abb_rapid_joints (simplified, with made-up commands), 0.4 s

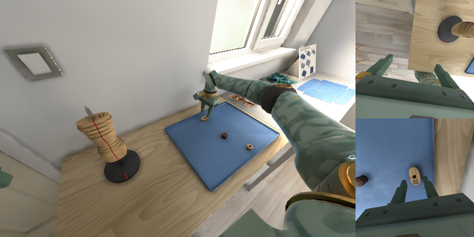R joints 93 50 -89 57 -121 97 -121, 612 -456 61, 0 0 -100, 99 15 0, 42. L joints 139 59 -101 122 156 -120 103, 414 256 298, 0 0 -100, 0 -100 0, 110. Torso joints 218. Base. Head -28 42. Camera 194 -39 518, 66 -35 -67, -47 -88 0
T_ROB_R: MoveAbsJ [93.4,49.7,-88.9,56.6,-121.3,96.6,-121.1], v10, fine, tool0;
T_ROB_R: g_MoveTo 41.5;
T_ROB_L: MoveAbsJ [138.9,59.2,-100.9,121.7,156.4,-120.2,103.4], v10, fine, tool0;
T_ROB_L: g_MoveTo 110.0;
Set_torso [218.4];
Set_base [0.0,0.0,0.0];
Set_head [-28.1,41.9];

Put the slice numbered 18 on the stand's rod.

T_ROB_R: MoveAbsJ [89.0,47.6,-88.0,52.4,-120.0,91.9,-120.4], v100, fine, tool0;
Set_base [0.0,-0.1,0.0];
